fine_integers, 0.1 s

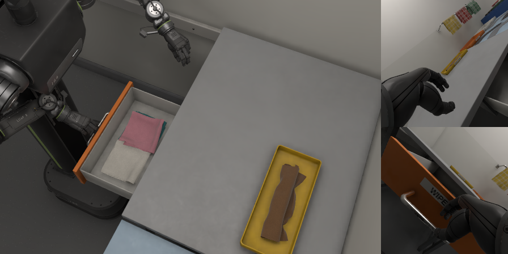R 138 -31 776, 27 3 -96, 96 9 28, 27, tips 13 19 104, 20 59 105, 5 59 105, -9 34 55, -18 33 50. L 388 286 969, 40 -19 -90, -81 38 -44, 30, tips 13 -18 104, 20 -61 105, 5 -61 105, -8 -34 55, -18 -32 50. Base. Camera 806 -530 2172, -20 42 -88, 91 42 -1
13783,-3081,77578,19820,21712,3075,2734,1286,1926,10420,1964,5922,10502,529,5917,10494,-870,3409,5508,-1802,3285,4985,38787,28593,96874,-15266,23979,-5637,2994,1280,-1824,10433,2018,-6065,10486,523,-6090,10489,-802,-3386,5494,-1782,-3243,4992,0,0,0

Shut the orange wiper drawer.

14054,-3063,75689,19813,21717,3065,2710,1295,1917,10420,1967,5982,10505,530,5964,10497,-874,3422,5517,-1744,3287,4968,38779,28593,96871,-15265,23979,-5640,2994,1302,-1828,10445,2021,-6069,10484,517,-6083,10485,-803,-3389,5508,-1764,-3244,4994,-13,0,-1
